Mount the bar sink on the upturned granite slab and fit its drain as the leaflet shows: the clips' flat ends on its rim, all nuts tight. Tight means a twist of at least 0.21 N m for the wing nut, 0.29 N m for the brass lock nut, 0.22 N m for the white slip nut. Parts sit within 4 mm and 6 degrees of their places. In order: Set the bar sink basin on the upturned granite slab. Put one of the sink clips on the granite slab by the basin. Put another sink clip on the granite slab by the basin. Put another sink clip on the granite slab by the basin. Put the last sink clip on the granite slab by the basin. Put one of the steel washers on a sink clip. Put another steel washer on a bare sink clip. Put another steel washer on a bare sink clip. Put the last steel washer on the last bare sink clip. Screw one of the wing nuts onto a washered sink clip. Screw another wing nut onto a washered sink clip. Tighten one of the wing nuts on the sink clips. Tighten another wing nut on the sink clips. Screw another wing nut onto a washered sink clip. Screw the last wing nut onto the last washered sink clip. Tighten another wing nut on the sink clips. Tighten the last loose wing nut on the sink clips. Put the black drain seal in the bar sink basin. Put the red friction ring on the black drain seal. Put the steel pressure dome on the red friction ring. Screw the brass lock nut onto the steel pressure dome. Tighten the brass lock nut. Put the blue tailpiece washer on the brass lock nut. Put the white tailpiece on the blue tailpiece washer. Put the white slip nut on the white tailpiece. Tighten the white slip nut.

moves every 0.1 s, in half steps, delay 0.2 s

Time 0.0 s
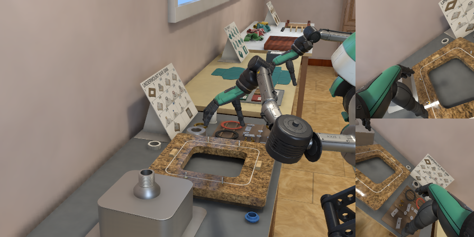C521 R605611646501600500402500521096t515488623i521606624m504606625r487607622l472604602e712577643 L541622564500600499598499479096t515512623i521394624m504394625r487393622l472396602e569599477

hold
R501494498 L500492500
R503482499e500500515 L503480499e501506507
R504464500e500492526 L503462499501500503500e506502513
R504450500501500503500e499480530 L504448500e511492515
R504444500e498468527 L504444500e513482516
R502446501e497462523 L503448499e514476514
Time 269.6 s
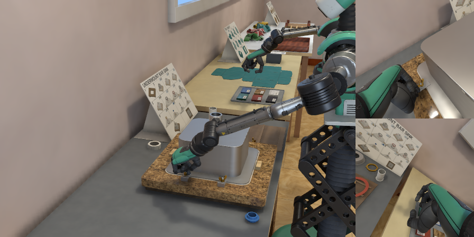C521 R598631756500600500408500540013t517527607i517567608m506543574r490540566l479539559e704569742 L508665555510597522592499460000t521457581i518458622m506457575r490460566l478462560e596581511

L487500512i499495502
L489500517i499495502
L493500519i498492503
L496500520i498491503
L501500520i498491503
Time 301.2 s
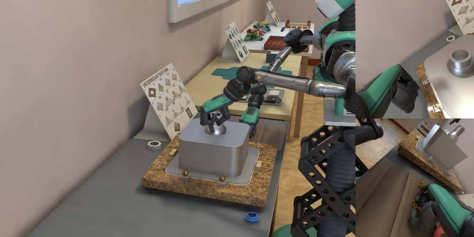C521 R587686677500600499452499412010t517529606i518565607m506543574r491540566l479539560e646586744 L530626556500600500597500477000t522456581i517452625m506457575r490460566l478462560e622577499

hold
R499500502t501503500i500498500
Rt500505500i500496500
hold
Ri500496500
Ri500496500
Rt500501500i500496500
Ri500500501
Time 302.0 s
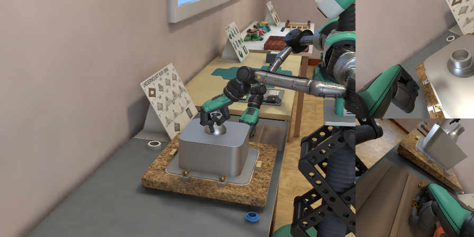C521 R586686677500600499452499412004t517534606i518561607m506543574r491540566l479539560e646586744 L530626556500600500597500477000t522456581i517452625m506457575r490460566l478462560e622577499

Rt500500499i500499499m500500499r499500499l500500499
Rm500500497r499500497l500500498
R500498500t500501499i500497499r500500497l500500497
R500494500i500498500m500500497r500500497
R500486500t501502500m500500497r500501498l500501498
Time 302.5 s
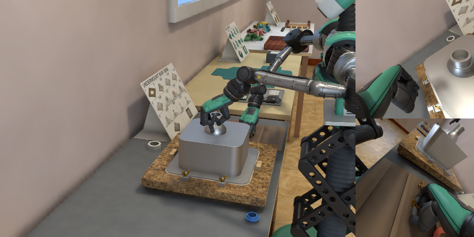C521 R586686678500600499452499412003t517533606i518559607m506543572r490540564l479539558e646586744 L530626556500600500597500477000t522456581i517452625m506457575r490460566l478462560e622577499

R500480500r500501498l500501498e501484503
R500472500i500498499
R501466498t500502499
R501464498m500501499
R500466500
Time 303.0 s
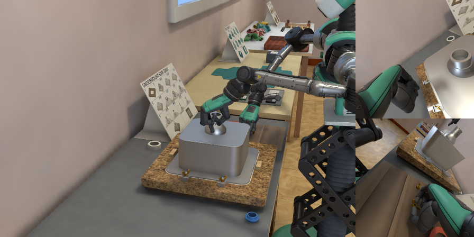C521 R586681678500600499452499413002t518534606i518559608m506543569r490541561l478540555e647583745 L530626556500600500597500477000t522456581i517452625m506457575r490460566l478462560e622577499

R500478500
hold
hold
hold
R485496490500508500500
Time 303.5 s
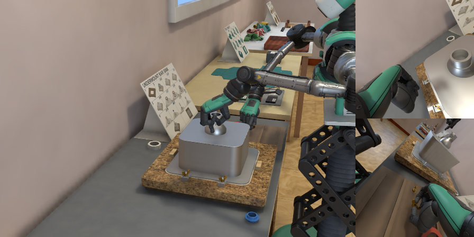C521 R586676677500600500452500413003t518534606i518559608m506544568r490541561l478540555e649581745 L530626556500600500597500477000t522456581i517452625m506457575r490460566l478462560e622577499

R467490476500516500500
R444484458500526500500
R432480449500532500500
R422476443500538500500
R418474441500540500500
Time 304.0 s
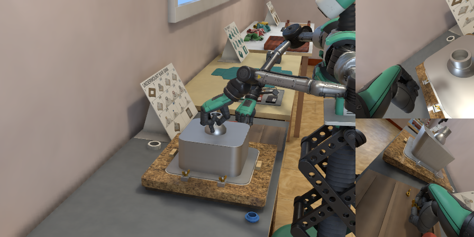C521 R577673670500600499439500421003t518534606i518559608m506544568r490541561l478540555e640580742 L530626556500600500597500477000t522456581i517452625m506457575r490460566l478462560e622577499

R415474438502542501500
R415474438501542503500
R415476438499542502500
R415476438499542502500
R415476438502542501500e435518431
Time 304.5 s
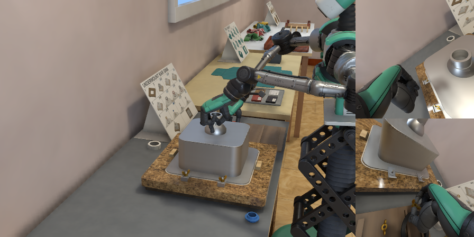C521 R556667655500600500415500447003t518534606i518559608m506544568r490541561l478540555e625588731 L530626556500600500597500477000t522456581i517452625m506457575r490460566l478462560e622577499

R419478439502540501500e437512425
R428486447501534503500e447512427
R444498458499528502500e463514438
R462506472499520502500
R476512484500514500500
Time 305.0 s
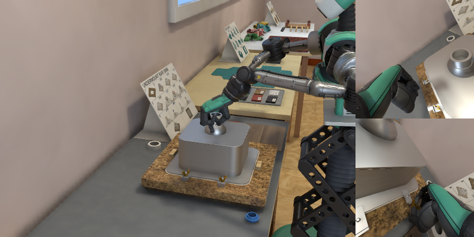C521 R537663641500600499403500475003t518534606i518559608m506544568r490541561l478540555e611592713 L530626556500600500597500477000t522456581i517452625m506457575r490460566l478462560e622577499

R488508493
hold
hold
hold
R500502496502500501500
R497504492
